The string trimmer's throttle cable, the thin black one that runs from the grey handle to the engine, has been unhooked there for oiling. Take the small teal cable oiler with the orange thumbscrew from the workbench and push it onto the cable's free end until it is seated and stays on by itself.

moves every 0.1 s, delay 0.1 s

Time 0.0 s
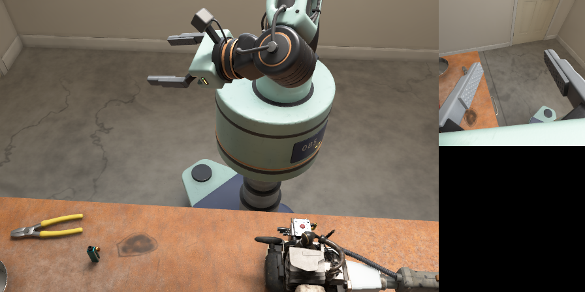C549 R476614403416534543535472589080e545547456

hold
R496504498500498499500
R490510495500494498500
R482519491501488496500
R476527487501483494500
R472534485501479492500
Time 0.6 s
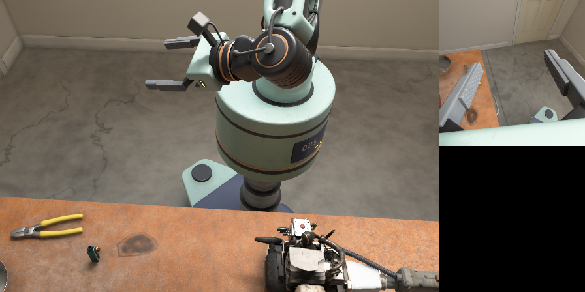C549 R474617401415535539530471591080e544547456

R470539484501477491500
R469542484501476490500
R470544484501475490500
R471546485501475490500
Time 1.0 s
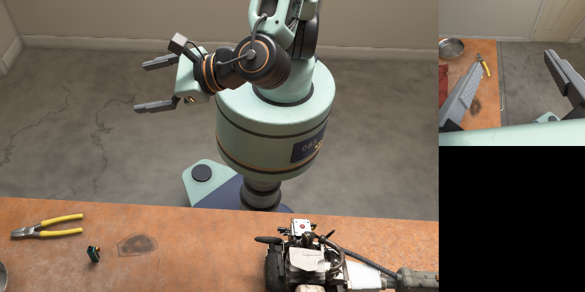C549 R465628397411542520507468595080e543547456

R473547485501474490500
R474547486501474490500
R475547486501474490500
R476547486501475490500
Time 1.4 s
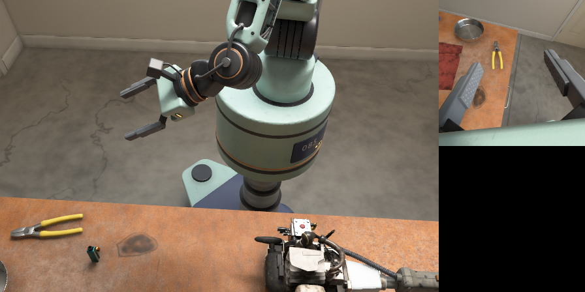C549 R456642392414550498479468592080e541547454

R477548487501475490500
R479547488501476490500
R481546490501477491500e467509482
R484542491501479491500
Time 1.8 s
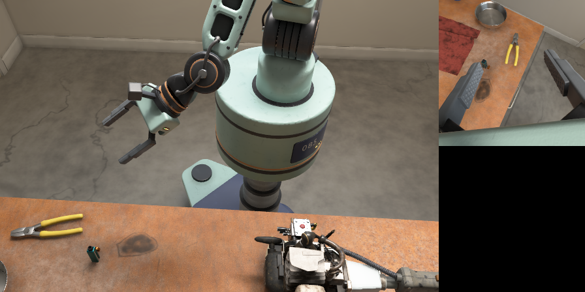C549 R449656387422558477453470583080e536549448

R487535493501482493500
R490527494501486494500
R492522495501489495500
R493519496500490496500e470507503
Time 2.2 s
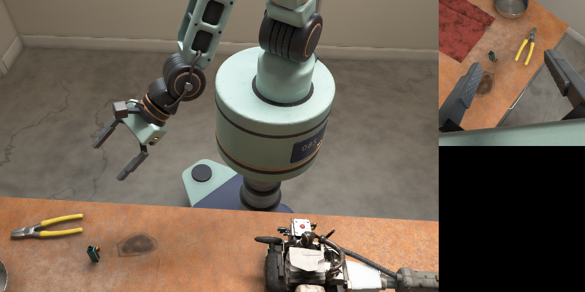C549 R444667385433564463435473571080e525552444

R493519496500490496500e464508511
R493518496500490496500e458509519
R493517496500491496500e454511525
R493516495500491496500e453512528
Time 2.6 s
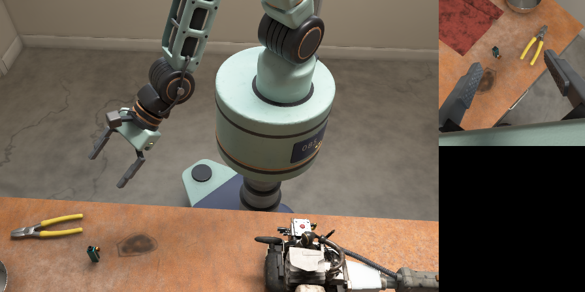C549 R442673383440568457427476564080e515554446

R493517495500491496500e453514529
R493516495500491497500e455516529
R491520494500489496500e449522533
R489528492500485494500e437534540
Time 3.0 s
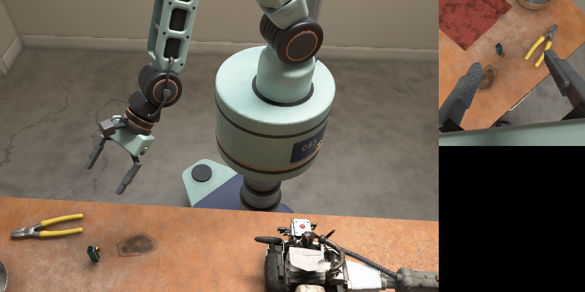C549 R440679382447570452421479557080e502558454

R485535490500480492500e427545545
R483540488500477492500e426555546
R482542486500476491500e431560539
R483544484500475491500
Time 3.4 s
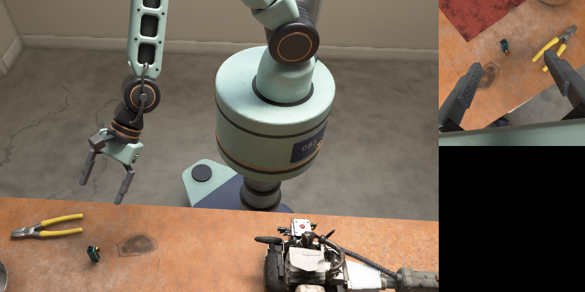C549 R436688379461574445410484542080e482569466

R484544483500476491500
R485542482500476491500
R487538482501478492500e469545487
R489531483501481493500e478534479
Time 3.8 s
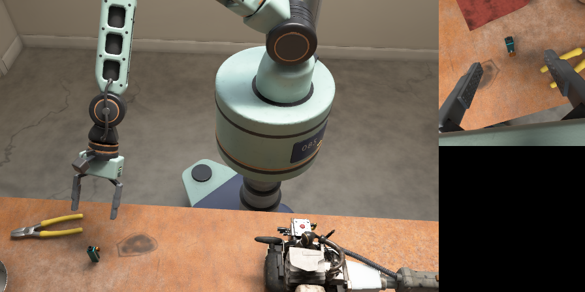C549 R431702374483577438402493517080e465587472

R492523485501486495500e486524478
R496513490500491497500e492514484
hold
hold
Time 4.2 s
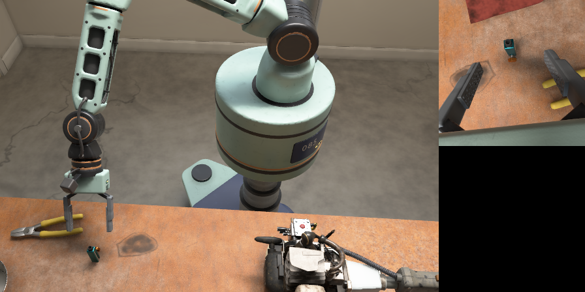C549 R428710369500578437400499500080e459596466

R499500501
hold
R499499500
R501499498
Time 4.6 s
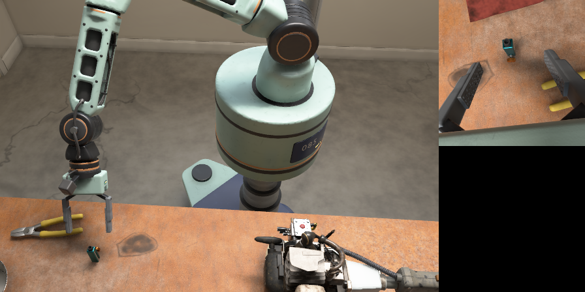C549 R427710369501578437400500499080e459596466

R502499498
R502503496500501500500
R502512489500504500500e498507487
R503522481500507500466e495514479
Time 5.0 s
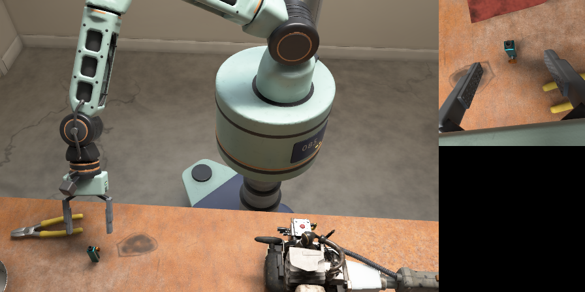C549 R428710368501578437400500498080e459596465

R502530474500508500500e493520472
R500534474500507500500e492525471
R499532475500505500500
R500528478
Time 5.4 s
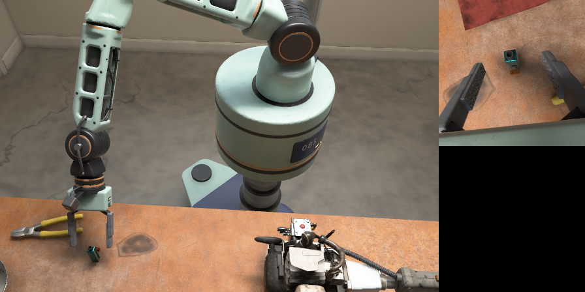C549 R428718362497578437400500505062e457601458

R500520483500502500500
R500513489
R500507494
R500504497
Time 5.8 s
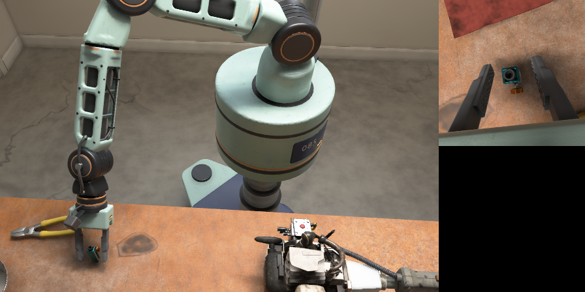C549 R428725356495578437400500508046e455608452

hold
hold
hold
R500499500500500500460
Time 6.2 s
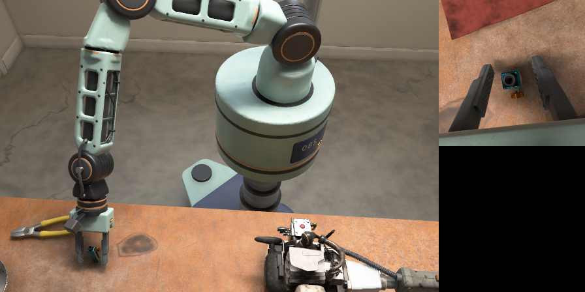C549 R428726355495578437400500508046e455609452

R500499500500500500460
R500499500500500500460
hold
R500500500500500500470
hold
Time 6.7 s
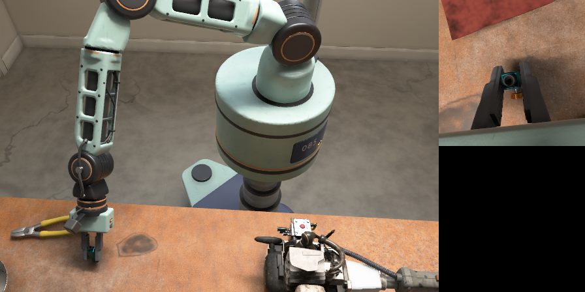C549 R428726355495578437400500508015e455609451

R500498500
R500492501
R500484500
R500474500
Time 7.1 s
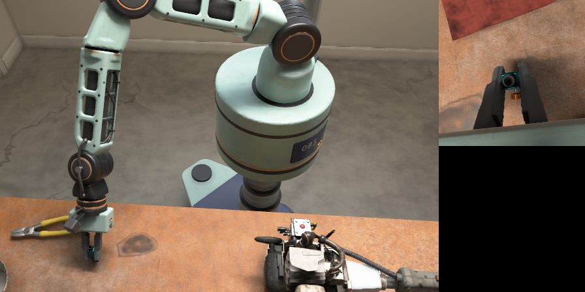C549 R428725355495578437400500508015e455609451

R500469500
R500469500
R500475501
R500483500
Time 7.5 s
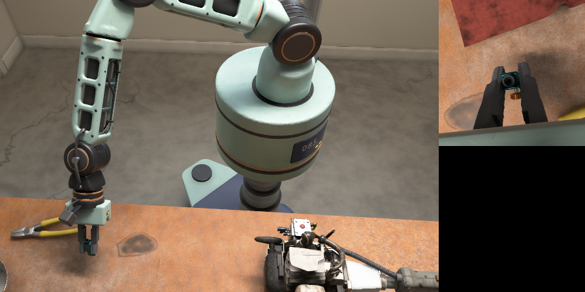C549 R428717355495578437400500508015e459601451

hold
hold
hold
hold
R509489501500498501500
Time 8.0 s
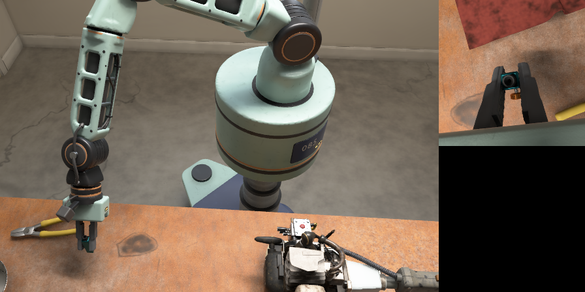C549 R428714355495578437400500508015e461598450

R519477501500496503500
R533463502500494505500
R543455502500492506500
R551452502501490506500
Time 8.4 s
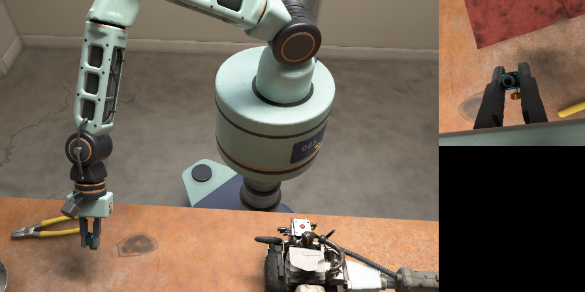C549 R433709355495578437400498505015e463593452

R557452502501489506500
R560454503501489507500
R562456503501490507500
R565458503501490507500
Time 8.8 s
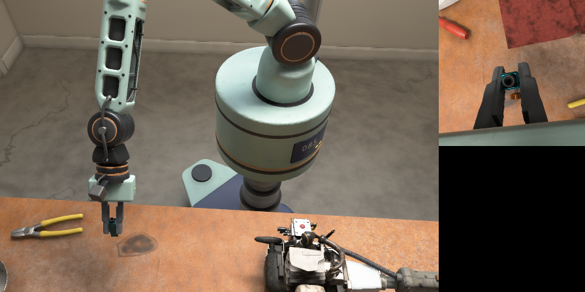C549 R449694356496578437401491495015e474579455

R566461503501489507500
R568464503501489507500
R569466504500489507500
R570469504500489507500
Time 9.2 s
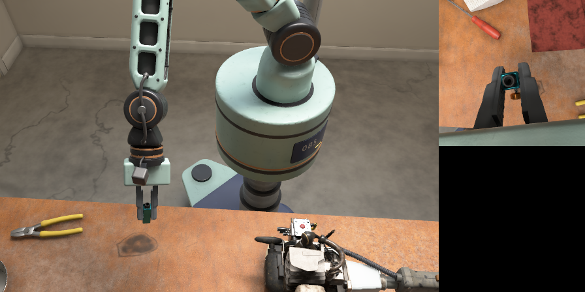C549 R468682356497578437403483484015e486567458

R571471503500489507500
R572473503501489507500
R573475503501490507500
R574478504501490507500
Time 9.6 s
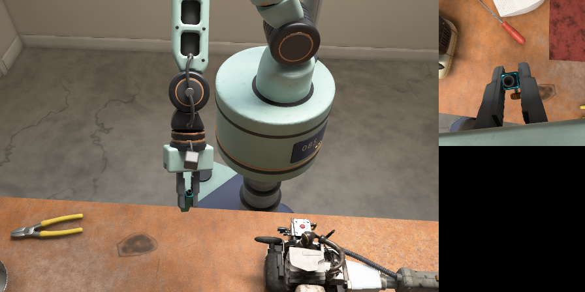C549 R490673357498578437407476473015e500558460

R575481504501490507500
R575484504501489507500
R575486503500489507500
R576489503500489507500
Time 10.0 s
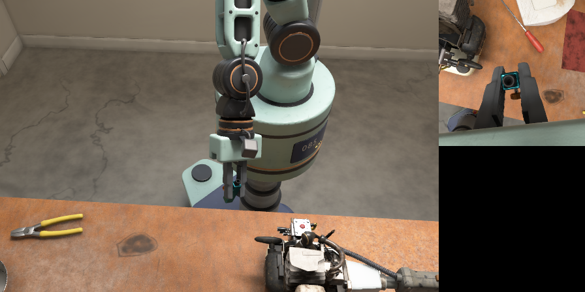C549 R512666358498578438412469464015e517551461

R575493504500490507500
R570496503501490506500
R565499503501491505500
R560501502500491505500e529497494
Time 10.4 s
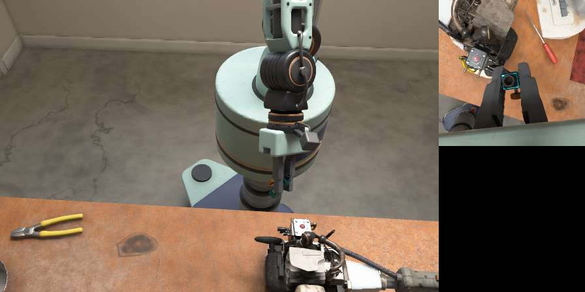C549 R535664359499579438419463454015e533547461

R559504503500492505500e512500490
R554507503500492505500e499502485
R545509503501494504500
R533508503501495503500
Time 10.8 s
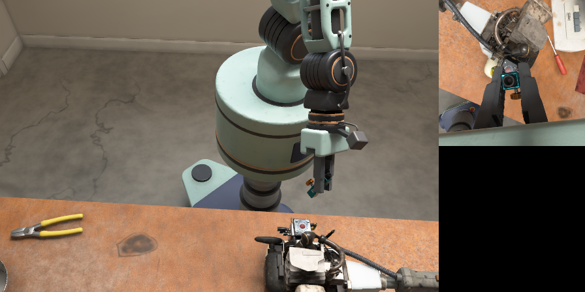C549 R553665360500579438426459447015e540546458

R520505502
hold
R505501500
hold
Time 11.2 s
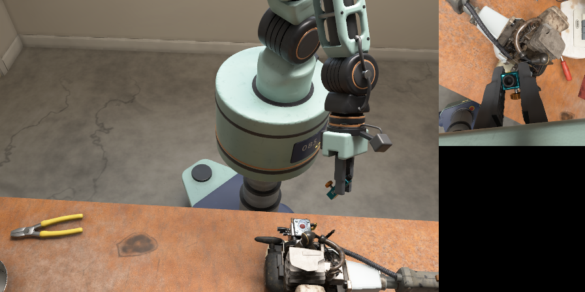C549 R562667360501579439429457444015e538547454

hold
hold
hold
R502503496
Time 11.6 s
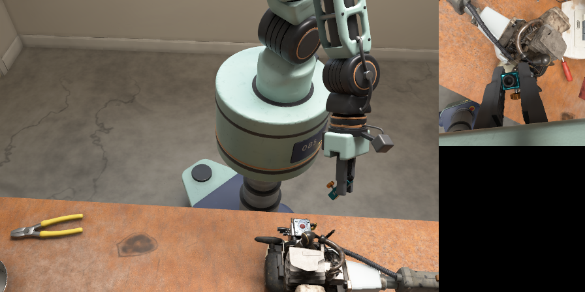C549 R562667360501579439429457444015e538547454

R505507490
R508513483
R509518477
R508522476e462525447
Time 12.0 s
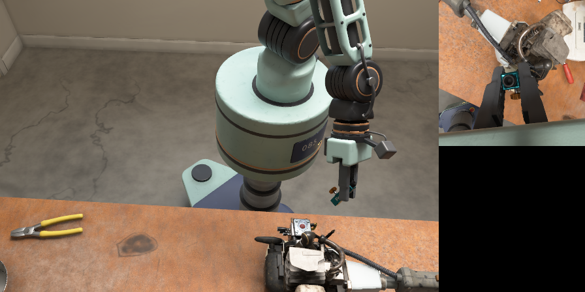C549 R563669357501579439429457444015e533549449

R506523478e466526450
R503521483
R500518489
R498513494
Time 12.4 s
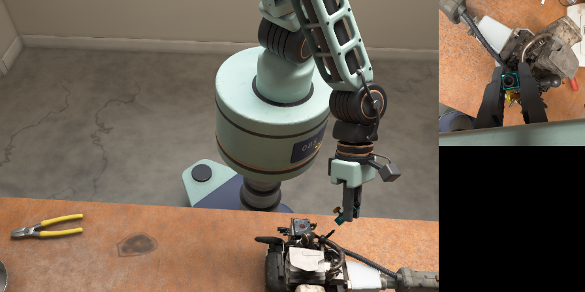C549 R565676350501579439429458444015e522556434

R497510497
R496508498
R496507499
R496507499
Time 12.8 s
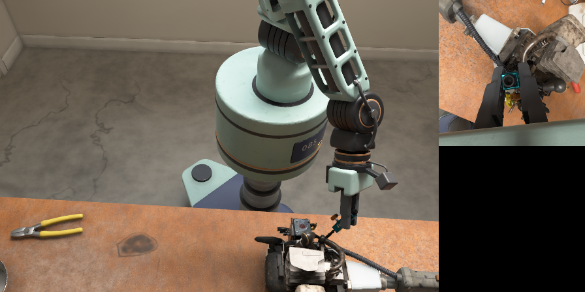C549 R564679349501579439429457444015e519560428

R496506500
R497504500
hold
hold
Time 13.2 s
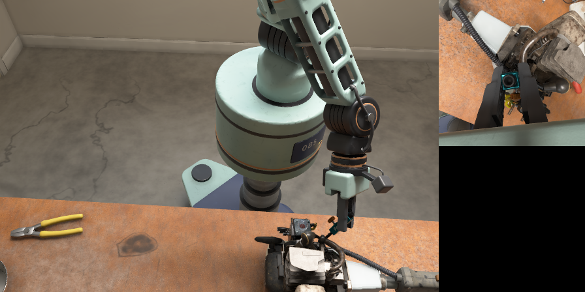C549 R563681349501579439429457444015e517561426

R500500500
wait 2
R498503500
R496507499
R495510499
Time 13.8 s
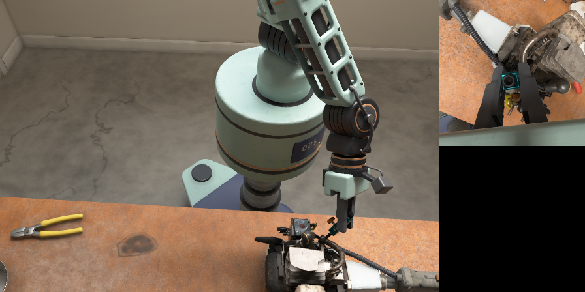C549 R563682349501579439429457444015e517562426

R494510499
R495509499
R496508499
R496507499
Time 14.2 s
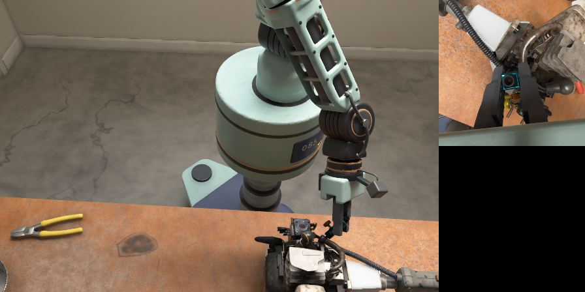C549 R562684349501579439429457444015e514564424

hold
R496507499500500500500
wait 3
R498502500
R500499500
R501498500
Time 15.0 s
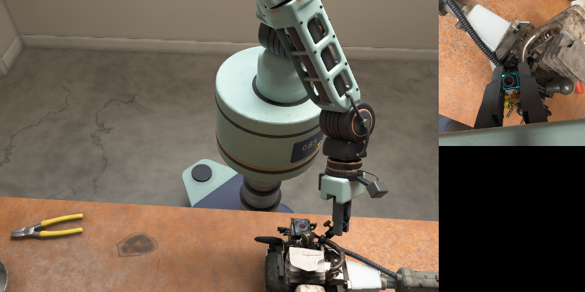C549 R562684349501579439429457444015e515564423

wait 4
R500499500
R500499500499500500521
R500500500
hold
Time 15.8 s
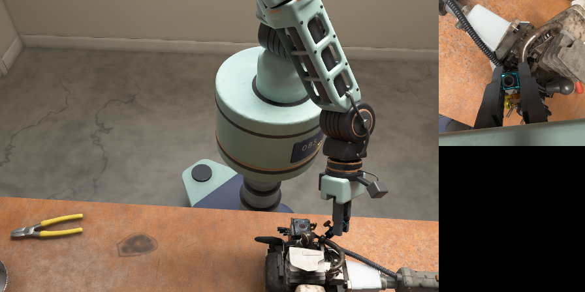C549 R562684348501579439429457444015e515564424

hold
hold
hold
R500498501
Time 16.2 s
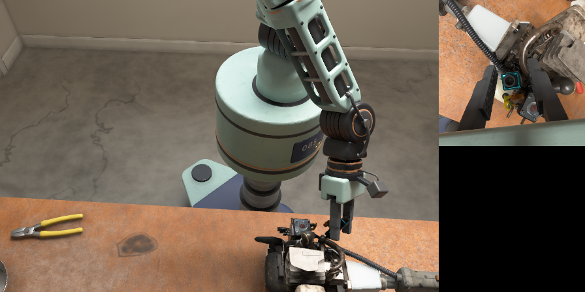C549 R562685348500579438429457444036e515564423

R501492505e502494510
R501484510e509485522
R502471519e522472541
R504463525e535463557
